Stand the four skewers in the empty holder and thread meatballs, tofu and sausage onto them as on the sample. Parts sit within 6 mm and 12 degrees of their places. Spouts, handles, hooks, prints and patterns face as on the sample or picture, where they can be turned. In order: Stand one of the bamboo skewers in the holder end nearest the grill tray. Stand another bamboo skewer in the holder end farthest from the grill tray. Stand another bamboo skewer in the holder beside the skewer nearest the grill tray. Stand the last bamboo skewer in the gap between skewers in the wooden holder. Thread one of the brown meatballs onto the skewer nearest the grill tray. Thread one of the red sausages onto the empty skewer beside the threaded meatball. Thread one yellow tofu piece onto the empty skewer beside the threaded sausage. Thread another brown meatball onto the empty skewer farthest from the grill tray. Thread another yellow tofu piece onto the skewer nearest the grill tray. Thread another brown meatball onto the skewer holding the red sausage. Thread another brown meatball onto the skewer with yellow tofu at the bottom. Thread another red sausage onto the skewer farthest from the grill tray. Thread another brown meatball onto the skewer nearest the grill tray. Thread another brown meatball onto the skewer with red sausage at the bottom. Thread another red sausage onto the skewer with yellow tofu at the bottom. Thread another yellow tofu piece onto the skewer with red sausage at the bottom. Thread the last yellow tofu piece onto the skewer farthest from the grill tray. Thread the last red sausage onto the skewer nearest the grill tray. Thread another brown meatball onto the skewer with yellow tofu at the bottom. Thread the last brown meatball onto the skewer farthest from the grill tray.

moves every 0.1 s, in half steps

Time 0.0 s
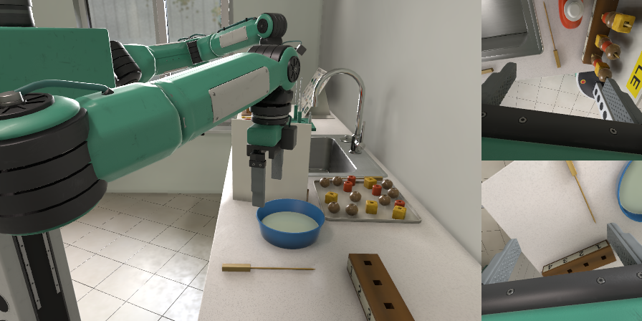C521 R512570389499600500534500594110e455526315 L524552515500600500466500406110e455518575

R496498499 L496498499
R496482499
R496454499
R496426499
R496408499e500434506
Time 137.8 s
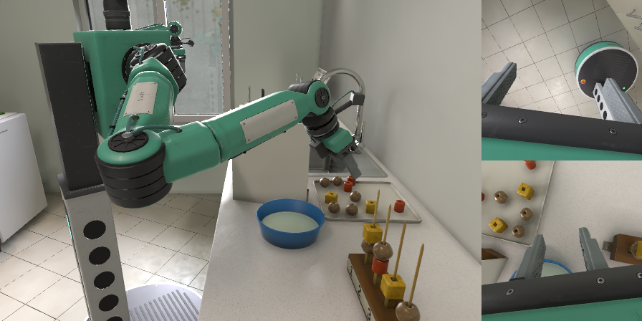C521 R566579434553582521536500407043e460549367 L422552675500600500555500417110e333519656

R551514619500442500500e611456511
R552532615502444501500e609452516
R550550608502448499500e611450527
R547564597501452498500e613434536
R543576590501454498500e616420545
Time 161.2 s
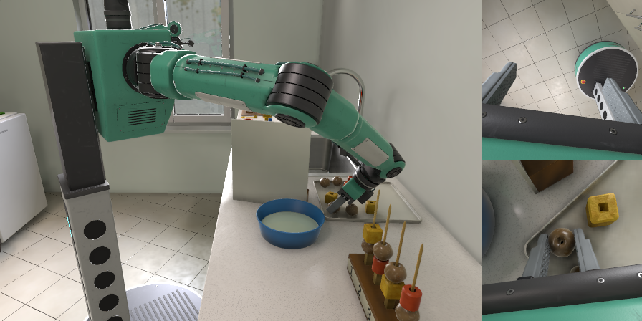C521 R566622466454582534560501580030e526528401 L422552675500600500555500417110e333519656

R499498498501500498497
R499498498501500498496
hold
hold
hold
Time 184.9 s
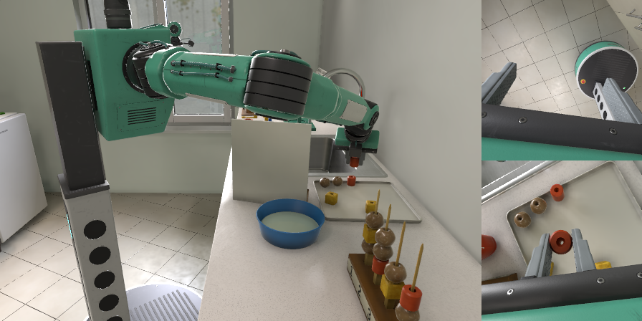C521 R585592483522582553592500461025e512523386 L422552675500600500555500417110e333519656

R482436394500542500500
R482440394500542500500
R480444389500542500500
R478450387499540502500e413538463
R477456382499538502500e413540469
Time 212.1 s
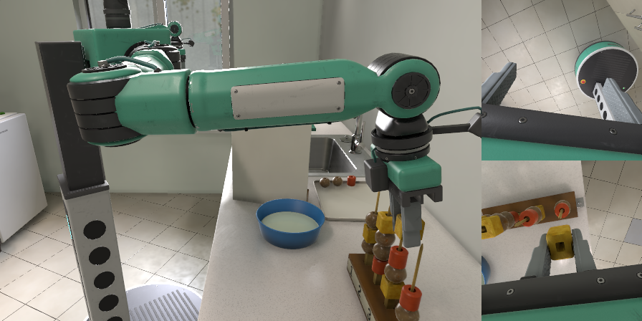C521 R560570352520598500496501400026e456524364 L422552675500600500555500417110e333518656

hold
hold
R519500499
R538504498499500502500
R529512499
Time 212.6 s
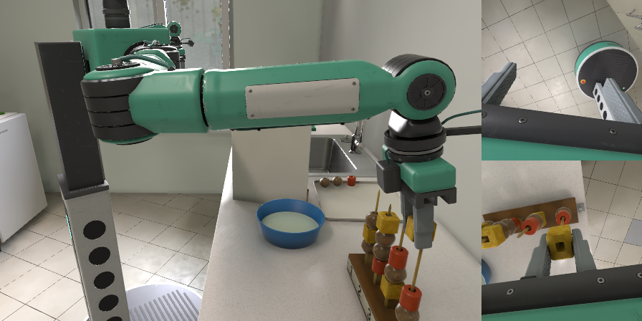C521 R565571351519598500496500400026e461523364 L422552675500600500555500417110e333518656

R510516501
R498516499
R494516498
R496518499
R498520501
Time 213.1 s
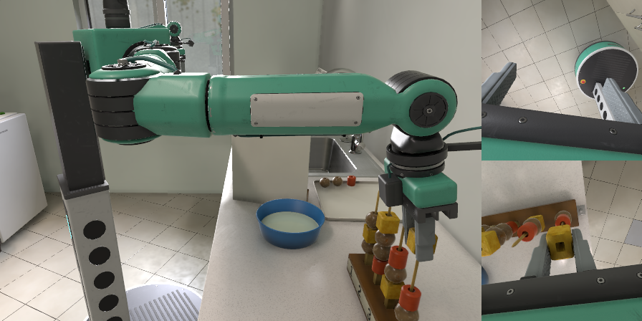C521 R565576351519598500496500400026e462524364 L422552675500600500555500417110e333518656

R500514500
hold
hold
hold
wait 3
R496496501
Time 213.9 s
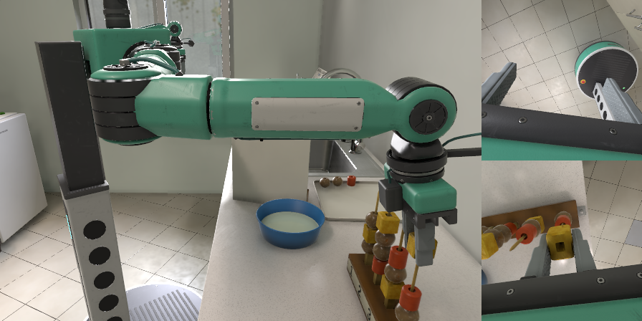C521 R565578351519598500496500400026e462524365 L422552675500600500555500417110e333518656

hold
R496498499
Re502510501
R498498499
hold
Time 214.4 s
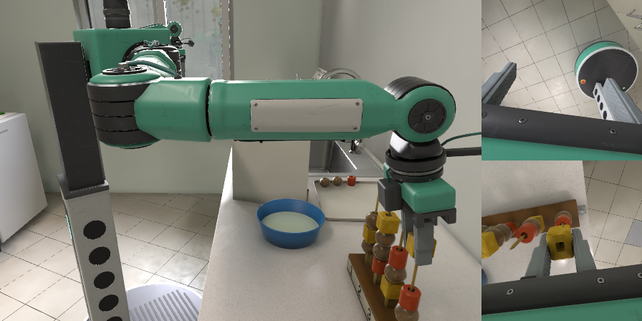C521 R565578351519598500496500400026e462525365 L422552675500600500555500417110e333518656

R498498499498500499512
hold
hold
hold
R498496499501500496500
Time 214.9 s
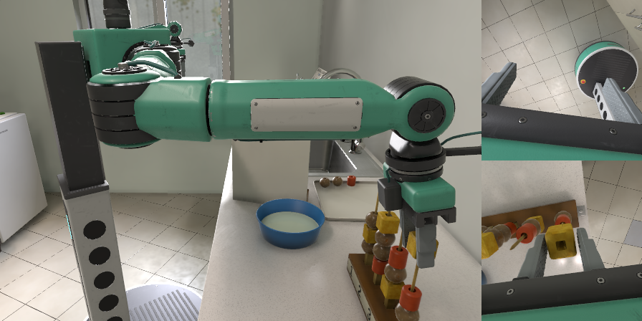C521 R565578351519598499496500400038e462525364 L422552675500600500555500417110e333518656

R501486498502500486500
R502474499500500475500
R504462499499500463500
R506456500500500454500
R506458500499500458500
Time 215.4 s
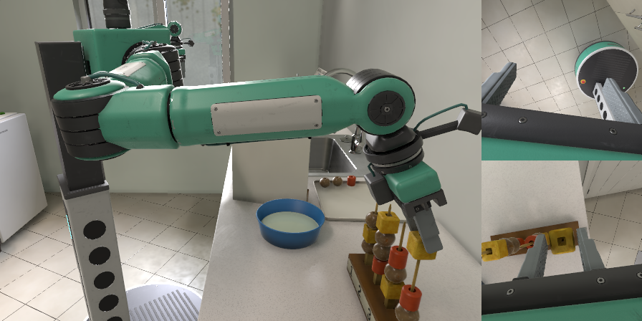C521 R567571351544590499496501400038e450529364 L422552675500600500555500417110e333518656

R504466499498500467475
R504480501499500481500e479526503
Re491514502
hold
R498504499
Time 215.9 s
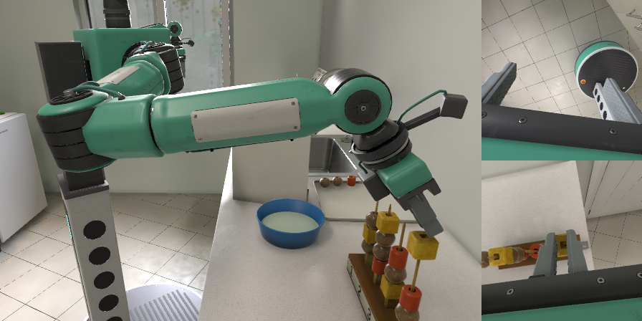C521 R568566351557582498496500400013e444533364 L422552675500600500555500417110e333518656

R496524499
R496548499
R499562498
R499566498e495520503
R499558498e497524503
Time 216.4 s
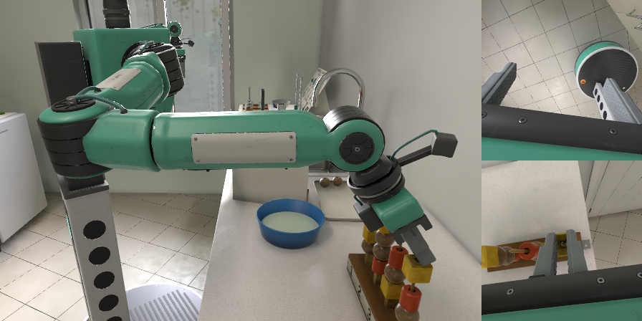C521 R567580351557582498496500400013e444536365 L422552675500600500555500417110e333518656

R499544498e499516502
R499524498e502504501
hold
hold
hold
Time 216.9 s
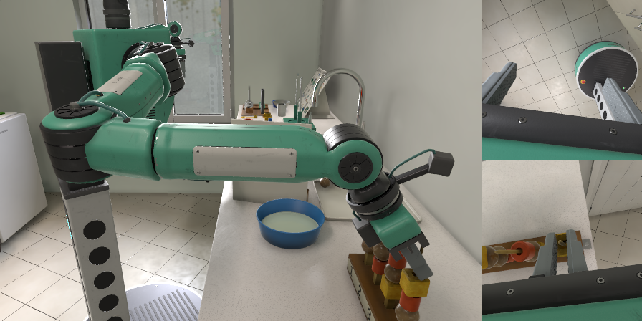C521 R568584351557582498496500400013e444538365 L422552675500600500555500417110e333518656

R471476501
R448456509500498500524
R441460544500486500500e443498506
R452480587501472498500e450508508
R468502616502464501500e467510506
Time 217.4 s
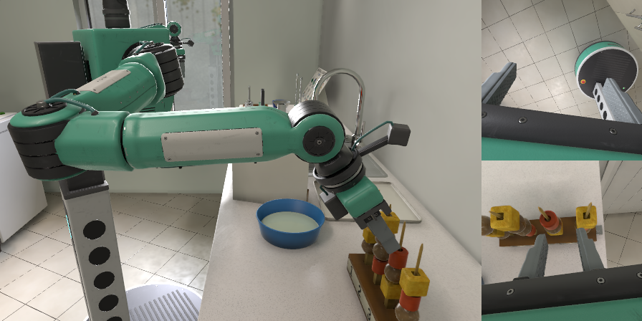C521 R556577363557582505509500400037e433537366 L422552675500600500555500417110e333518656

R481518627502460501500e489508503
R490524634502456501500e499514502
R493526630500456500500e510516501
R497526629500454500500e528508497
R501530631502450501500e545508495
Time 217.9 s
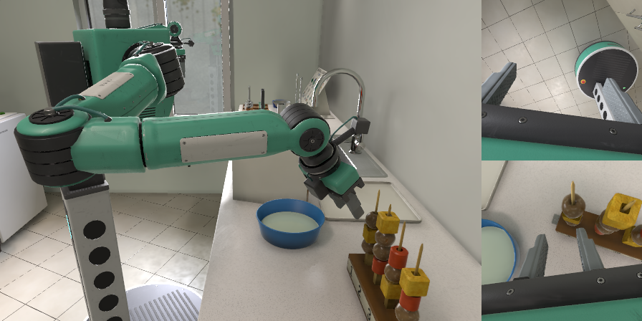C521 R554584398550582527548500412037e434540366 L422552675500600500555500417110e333518656

R510534627502448501500e561510495
R519538625502446501500e580508496
R524540620500444500500e598502499
R529542617500442500500e609496502
R532540616500442500500e622490509
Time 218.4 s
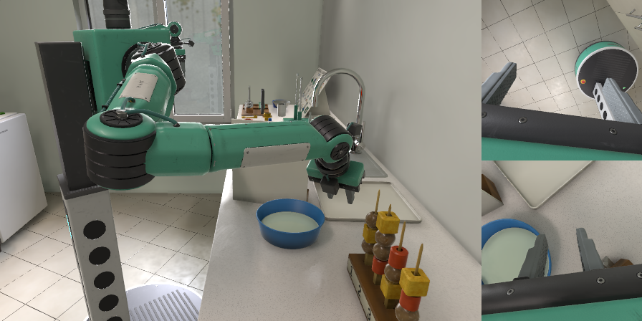C521 R561595431530582549585500448037e456541365 L422552675500600500555500417110e333518656

R534538614502446501500e629484520
R536536615502452501500e637472530
R539530612500460500500e643444540
R539526610498470499500e641432552
R542522615501476498500e638442565
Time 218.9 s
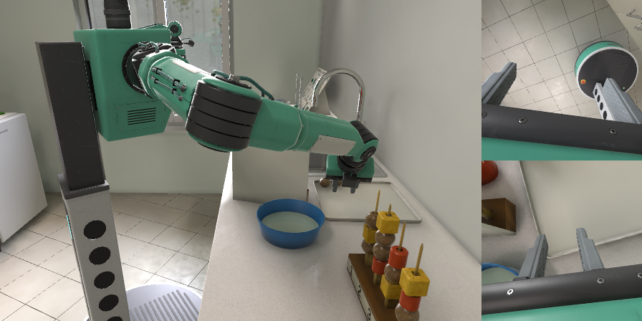C521 R571604462509582556599501483037e493530374 L422552675500600500555500417110e333518656

R544518617501482498500
R546516616500488500500
R549512614500494500500
R549510612501496498500
R549510612501494498500
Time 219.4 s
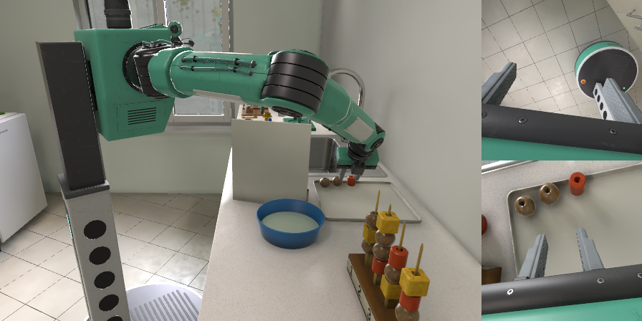C521 R585609493504582557600501492037e523522397 L422552675500600500555500417110e333518656

R549510612501494498500
R542510598500496500500
R533506579500498500500
R518502542
hold
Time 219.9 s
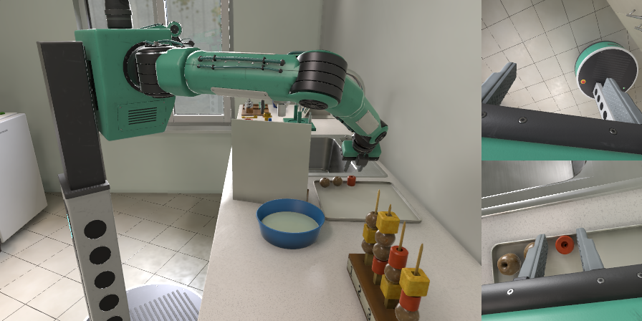C521 R594611513502582557600501496037e538523418 L422553676500600500555500417110e332518656

hold
hold
hold
hold
hold
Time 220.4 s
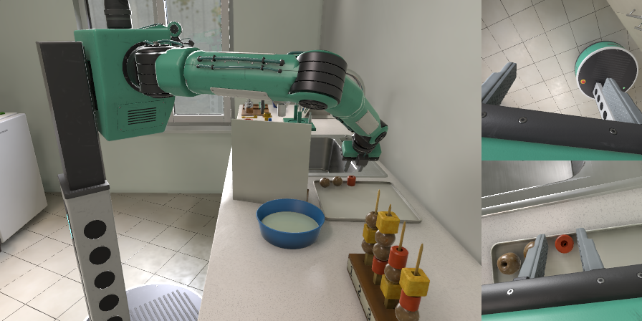C521 R594611513502582557600501495037e538523418 L422552675500600500555500417110e332518656

R501500496
hold
R499498498
hold
hold
R498526499500498500497
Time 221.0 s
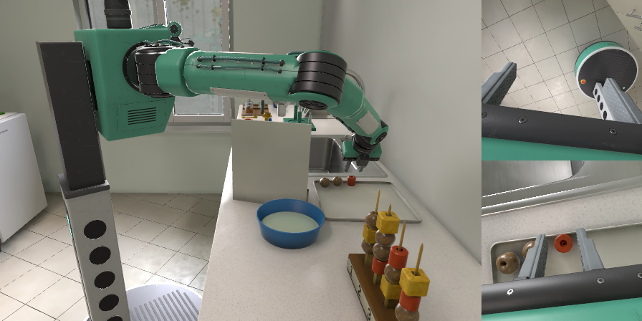C521 R594611513502582557600501495037e538524418 L422552675500600500555500417110e332518656

R498550499502498501496
R498554499
R500538500501500498497
R498520499e507508514
R496506499500500500497e504496509
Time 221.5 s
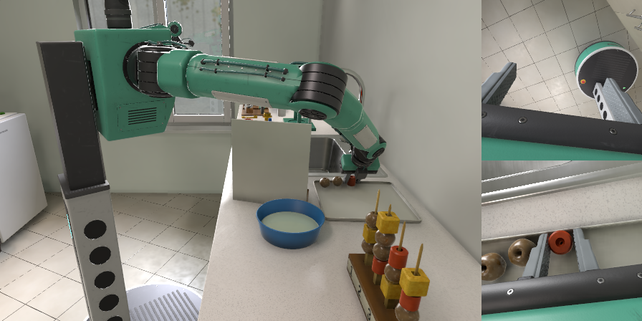C521 R594623513502582557600501497030e539529421 L422552675500600500555500417110e332518656

Re501498504
R499498498500500500497
hold
hold
hold
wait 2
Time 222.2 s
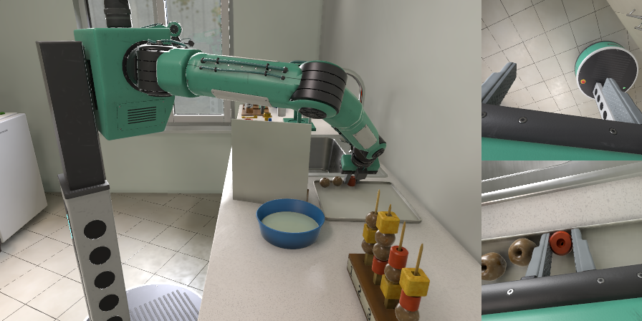C521 R594622513501582557600501497025e539529421 L422552675500600500555500417110e332518656

R498464499500500500497
R497428495500502500500
R492402477500508500500
R482398450500516500500
R473416421500526500500
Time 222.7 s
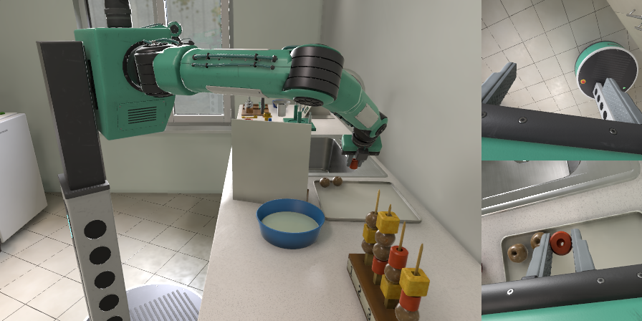C521 R592602506507582557599500488024e534520411 L422552676500600500555500417110e332518656

R467436398500534500500
R462446386500536500500
R462448385500538500500
R462450385499540502500
R460452386499540502500
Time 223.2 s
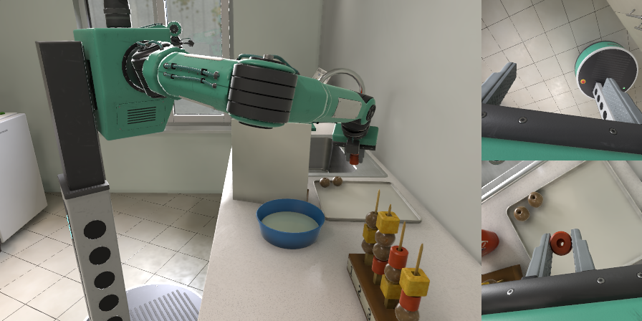C521 R582588476526582551589500454024e508524383 L422552675500600500555500417110e332518656

R458456384500542500500
R459458380500544500500e381554442
R459458380499544502500e386554455
R458458377499544502500e387546466
R458460377500546500500e391534475
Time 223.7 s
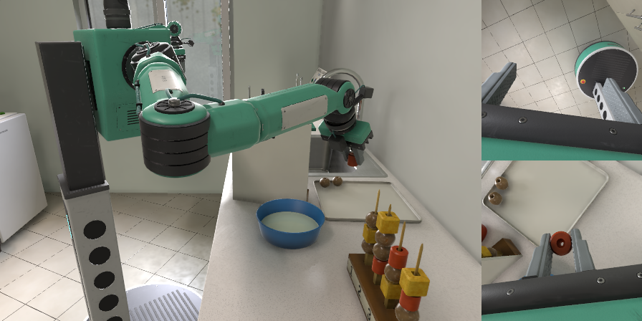C521 R571577445544582537564501423024e476537368 L422552675500600500555500417110e333518656

R458464375500548500500e395530483
R462464376498548501500e404526487
R465466373498550501500e417518495
R471470368499554502500e424510497
R477476368500556500500e438508500
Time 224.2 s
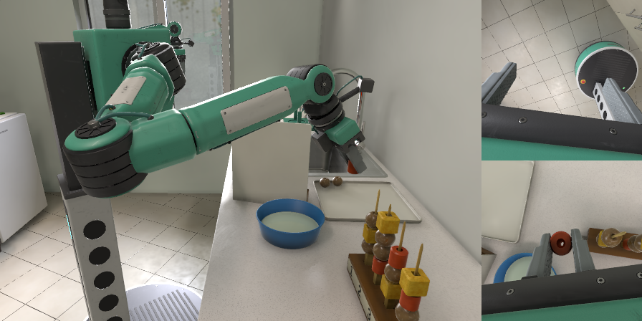C521 R562568412555582513522501402024e450544366 L422552675500600500555500417110e333518656

R482480381500552500500e456508503
R488486404499542502500
R494492445498524501500
R497496481
hold
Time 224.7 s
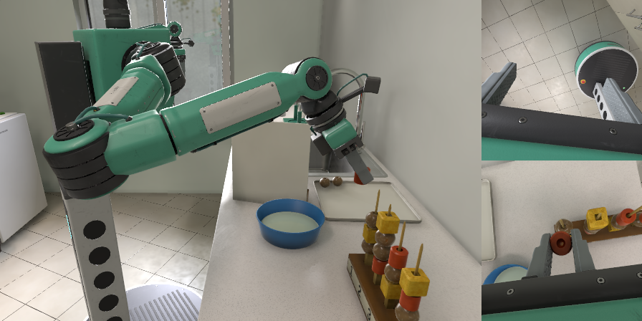C521 R560566395557582498497500400024e443545366 L422552675500600500555500417110e333518656

R498498499500500500500
hold
hold
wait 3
R515500498
R533502498
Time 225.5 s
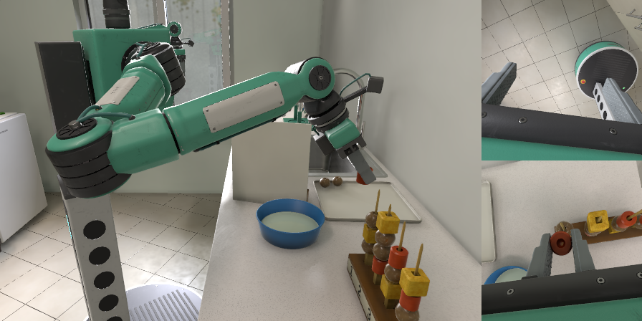C521 R562566395557582498497500400024e445544366 L422552675500600500555500417110e333518656

R542506497
R540508498e537498499
R523512498
R504516499
R496522499
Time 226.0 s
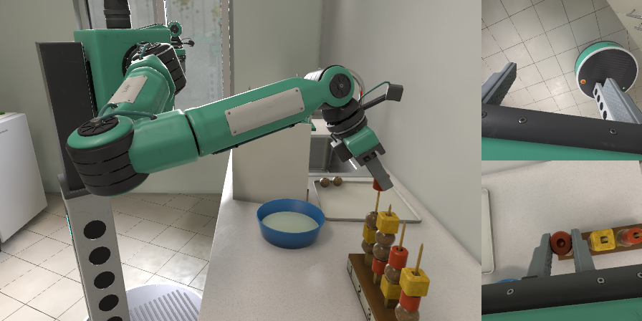C521 R569570395556583498497500400024e451543366 L422552675500600500555500417110e333518656

R496526499
R496540499
R496556499e491508502
R499558498e493512502
R499548498e495512503
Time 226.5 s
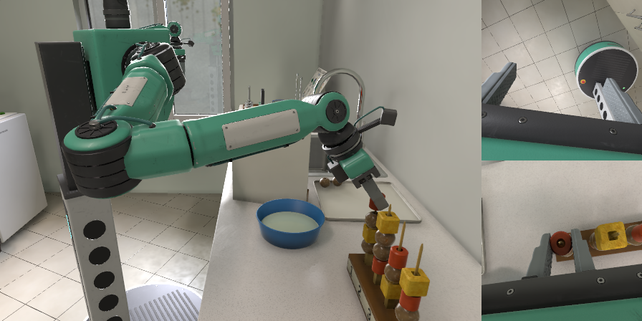C521 R569581395557582498497500400024e449544366 L422552675500600500555500417110e333518656

R499530498
hold
hold
hold
hold
R499504498501500502512
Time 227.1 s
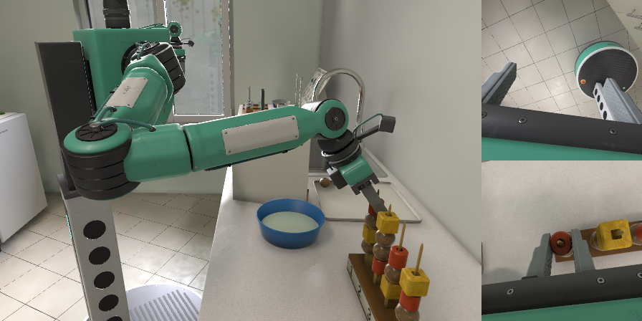C521 R569583395557582498497500400024e449545366 L422552675500600500555500417110e333518656

hold
R499504498
hold
R492494500
R467482500
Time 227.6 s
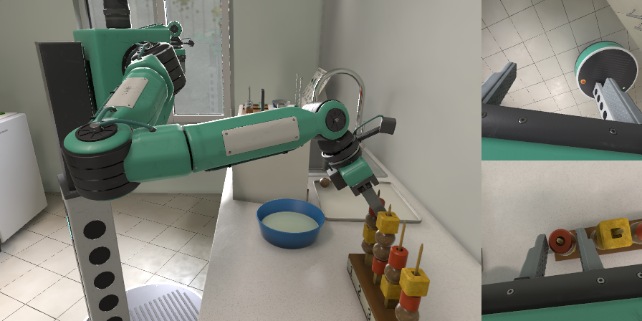C521 R568583395556583499497500400036e449545366 L422552675500600500555500417110e333518656

R441472503501498498500
R429470525501484498500e437504504
R433478551500466500507e447502505
R464498575500450500500e481498501
R495516592500438500500e519498499
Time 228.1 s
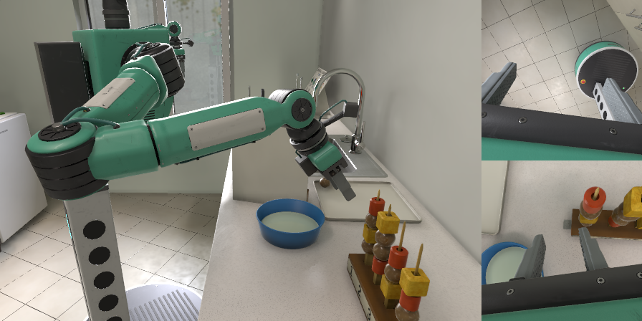C521 R554579408555582514524500403043e437545367 L422552675500600500555500417110e333518656

R509526598500430500500e544500497
R511528598500430500500e557496496
R512528596500432500500e567492495
R511526598502430501500e585490500
R514528597502430501500e596492505
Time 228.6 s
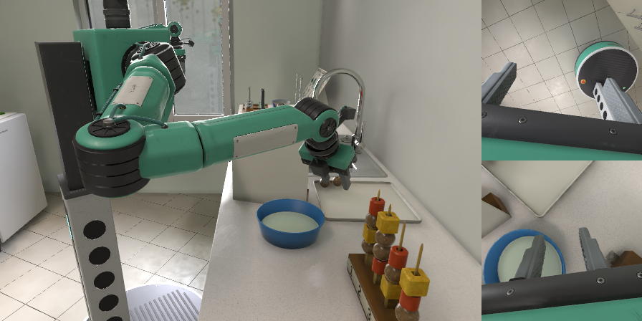C521 R558587434535582545578501437043e453544366 L422552675500600500555500417110e333518656

R520528598500430500500e611486511
R522530599500432500500e622476518
R522530597500432500500e631464528
R521530594501430498500e637444538
R519528592501430498500e643424552
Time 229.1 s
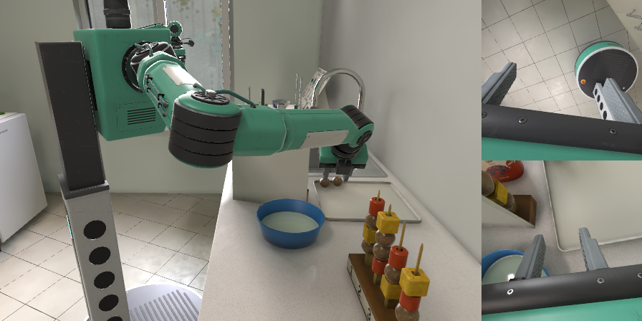C521 R564595460501582557600501497043e486535372 L422552675500600500555500417110e333518656

R514528588500432500500e641428568
R509526591500432500500e635442585
R505524590500432500500e625460597 Le501502502
R503522590500432500500e617476605
R504524588502430499500e608486617
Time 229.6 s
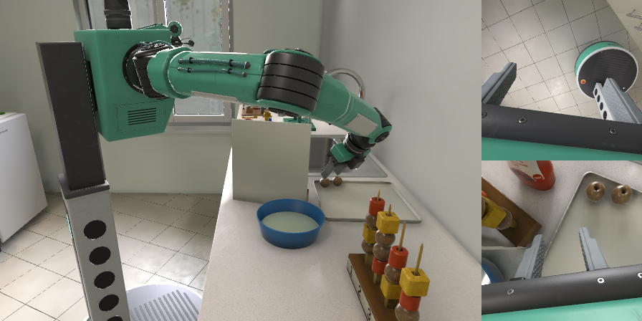C521 R567603484467582547582501557043e521522394 L422552675500600500555500417110e333518656

R502524587502430499500
R502522585500432500500
R505522582500434500500
R504520569501442498500
R502514554501454498500
